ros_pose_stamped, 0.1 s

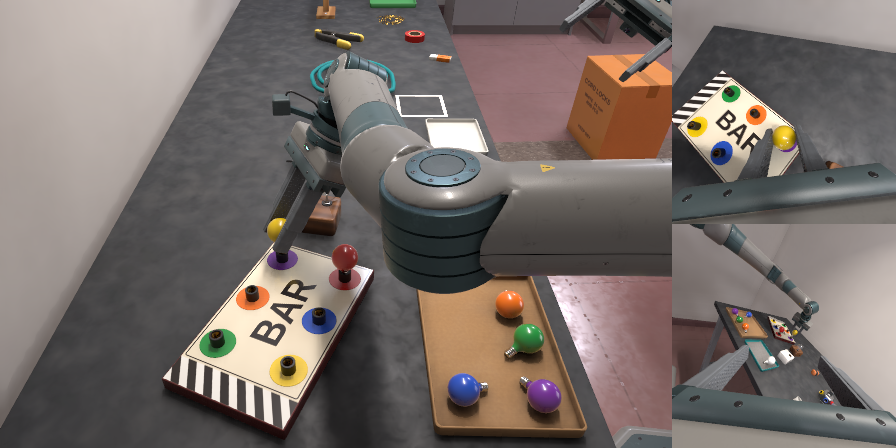R 603 -106 253, 0 97 -26, 91 11 41, 128. L 706 518 76, 13 48 -87, 97 -26 0, 39. Camera 151 827 603, 62 -47 -63, -61 -79 -1
right_pose: {position: {x: 0.6031, y: -0.1061, z: 0.2532}, orientation: {x: -0.428, y: -0.667, z: -0.514, w: 0.327}}
right_gripper: {position: 0.1280}
left_pose: {position: {x: 0.7063, y: 0.5179, z: 0.0756}, orientation: {x: -0.766, y: -0.588, z: -0.205, w: 0.157}}
left_gripper: {position: 0.0385}

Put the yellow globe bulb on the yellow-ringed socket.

right_pose: {position: {x: 0.6029, y: -0.1061, z: 0.2534}, orientation: {x: -0.428, y: -0.667, z: -0.514, w: 0.327}}
left_pose: {position: {x: 0.6906, y: 0.5272, z: 0.0941}, orientation: {x: -0.767, y: -0.588, z: -0.204, w: 0.157}}
left_gripper: {position: 0.0325}
